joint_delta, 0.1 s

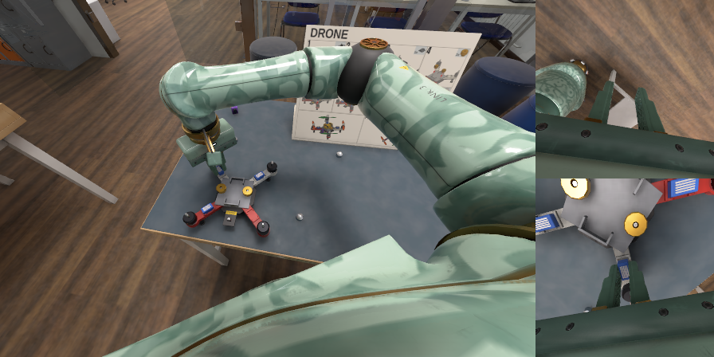R joints 97 12 -92 95 121 -107 -81, 460 3 60, 1 0 -100, -30 95 0, 13. L joints 75 82 -56 94 130 -124 -33, 437 519 121, 0 0 -100, 100 3 0, 31. Torso joints 277. Base. Head -20 57. Camera 157 -24 438, 51 -19 -84, -34 -94 0

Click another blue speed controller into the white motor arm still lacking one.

R493499498498491504498487 L500499500499500500500500 B500500500
